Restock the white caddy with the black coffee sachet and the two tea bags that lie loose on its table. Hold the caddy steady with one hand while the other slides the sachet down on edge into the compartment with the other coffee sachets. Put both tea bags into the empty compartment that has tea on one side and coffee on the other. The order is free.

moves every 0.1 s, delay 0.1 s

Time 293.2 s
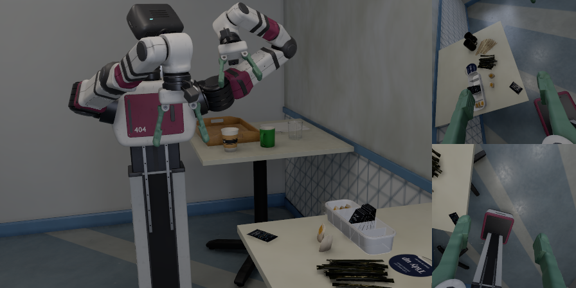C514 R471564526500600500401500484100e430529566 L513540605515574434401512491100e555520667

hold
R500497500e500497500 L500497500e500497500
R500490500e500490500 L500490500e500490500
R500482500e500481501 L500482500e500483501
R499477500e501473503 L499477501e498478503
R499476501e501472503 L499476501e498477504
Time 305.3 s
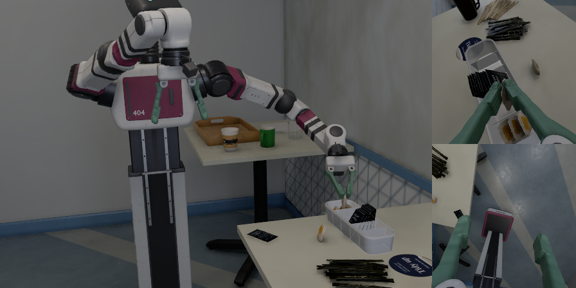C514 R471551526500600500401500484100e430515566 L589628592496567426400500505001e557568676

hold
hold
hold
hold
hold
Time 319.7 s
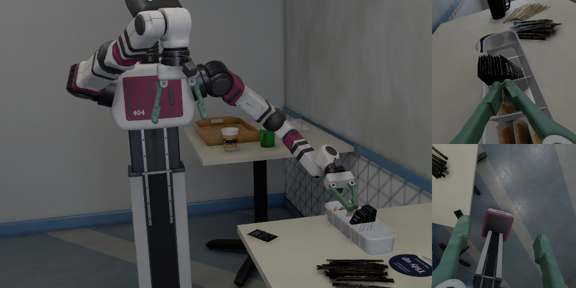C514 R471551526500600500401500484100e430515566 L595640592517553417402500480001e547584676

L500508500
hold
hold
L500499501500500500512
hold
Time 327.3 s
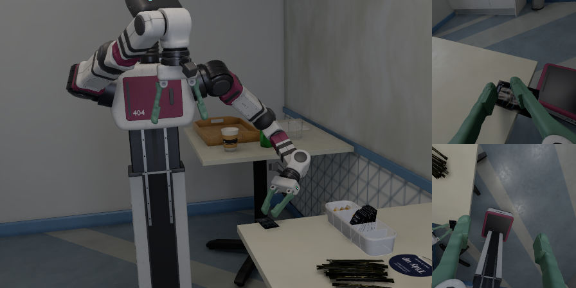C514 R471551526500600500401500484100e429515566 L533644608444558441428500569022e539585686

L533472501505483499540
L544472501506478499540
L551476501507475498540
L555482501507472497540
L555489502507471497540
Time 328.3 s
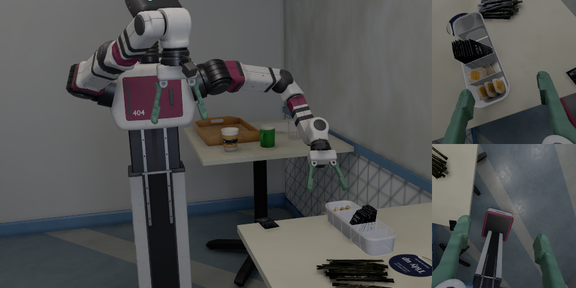C514 R471551526500600500401500484100e430515566 L581630610503577436400497492100e555551688

L520509502503490498500
L510505501502494499500
L503501500
hold
hold
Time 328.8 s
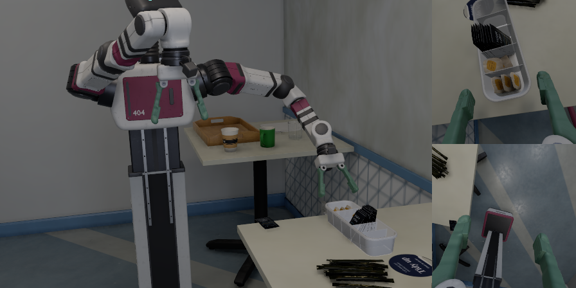C514 R471551526500600500401500484100e430515566 L589633610513579440402500479100e556556685

L500509498
L501518495
L502520490
L503516486
L503510485
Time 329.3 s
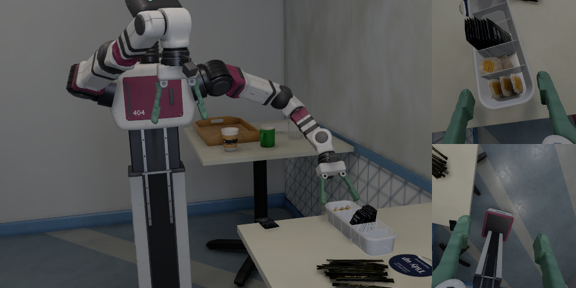C514 R471551526500600500401500484100e430515566 L590640607513579440402500479100e554565683

L502504488
L501501494
hold
L500499500
hold
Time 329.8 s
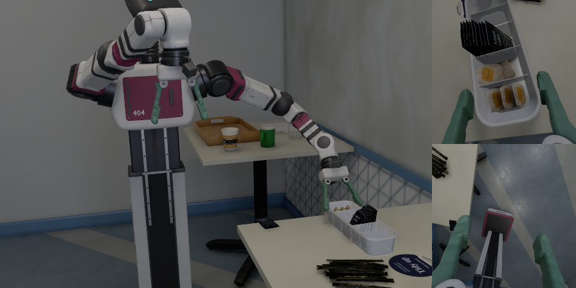C514 R471551526500600500401500484100e429515566 L590642602513579440402500479100e554570679

L500500500500500500487
L500500500
hold
hold
hold
hold
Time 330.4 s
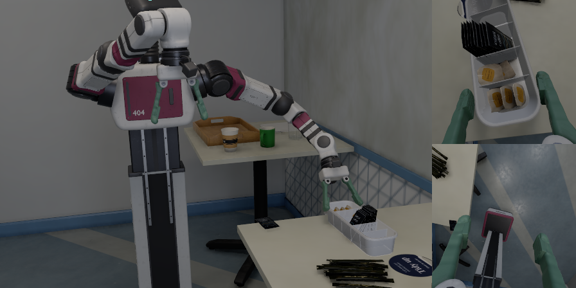C514 R471551526500600500401500484100e430515566 L590642602513579440402500479097e554570679

hold
hold
hold
L499503502500503500500
L497502504500505500500
L494502507500508500500
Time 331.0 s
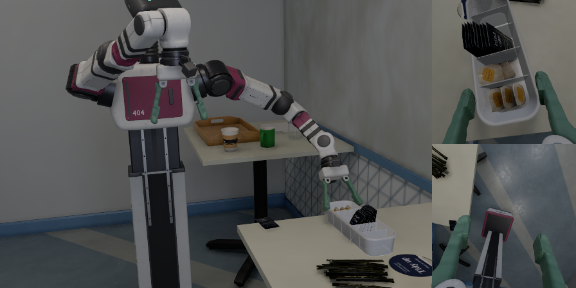C514 R471551526500600500401500484100e430515566 L590641603512579440402500481095e554570679

L493502509500511500500
L491502511500513500500
L489502512500515500500
L489502510500517500500
L488502508500517500500
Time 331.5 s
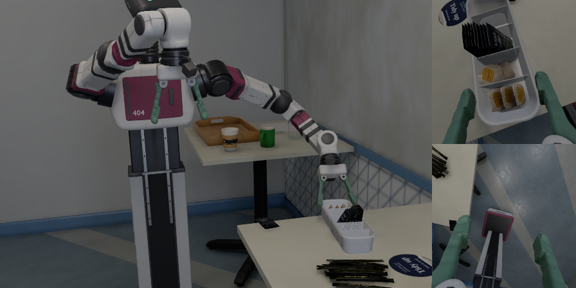C514 R471551526500600500401500484100e430515566 L586641607498579438400500503095e554569681

L488502506500517500500
L487502504500517500500
L487502502501517500500
L486502500501517500500
L485502497500518500500
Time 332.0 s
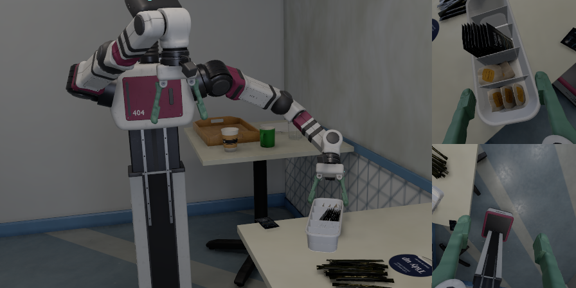C514 R471551526500600500401500484100e430515566 L579641610479579442406500534095e554569679

L485502494500518500500
L484502491500517500500
L483502488500517500500
L482502484500517500500
L481502480499517500500
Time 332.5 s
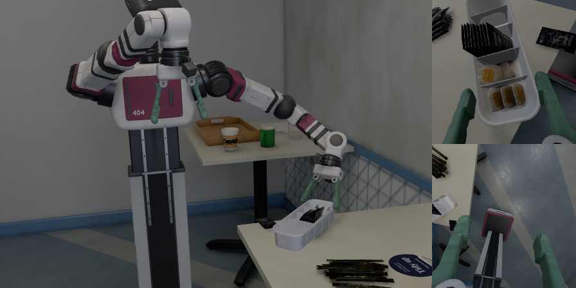C514 R471551526500600500401500484100e430515566 L571641607461579453422500563095e556573673

L480502476499517500500
L479502472500517500490
L479502469500516500500
L480502467499515500500
L481502465499513500500
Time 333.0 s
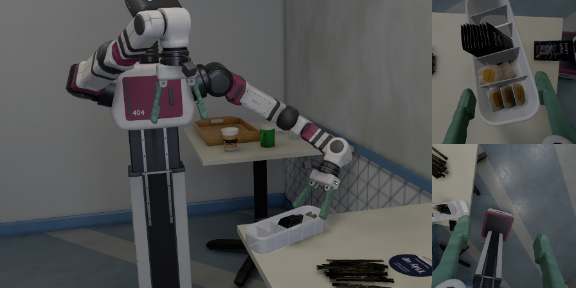C514 R471551526500600500401500484100e430515566 L560641593448579467446500584095e556580658

L482502464500511500500
L483502466500510500500
L485502468499508500500
L488502470499506500500
L490502473500505500500
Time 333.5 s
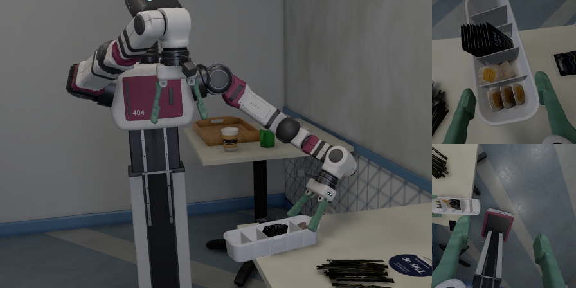C514 R471551526500600500401500484100e430515566 L550641575442579479465500594095e553586637

L491502478500504500500
L493502483500503500500
L495502487500502500500
L496502490500502500500
L498502494
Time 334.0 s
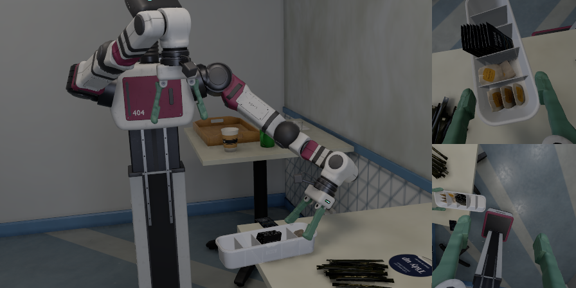C514 R471551526500600500401500484100e430515566 L546641564441579483472500596095e550586623

hold
hold
hold
L500502500499499500510
hold
L500502500500500500500
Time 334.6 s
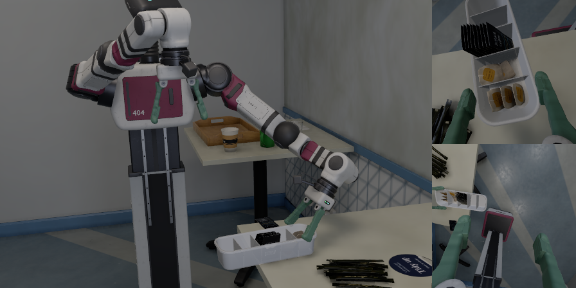C514 R471551526500600500401500484100e430515566 L545641562441579483473500596095e549586622

hold
hold
hold
L504496502
L511490504
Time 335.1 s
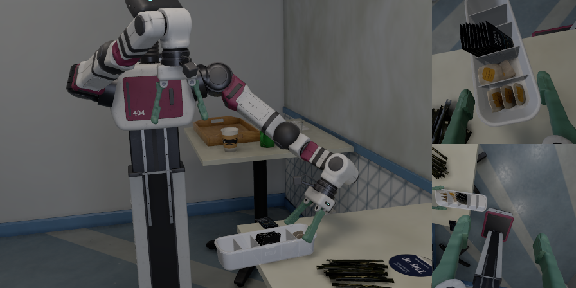C514 R471551526500600500401500484100e430515566 L545642562441579483473500596100e549586622

L512482508499496501500
L506474514497490502500
L497477523495484503500
L489486531493478504500
L484494534492474505500
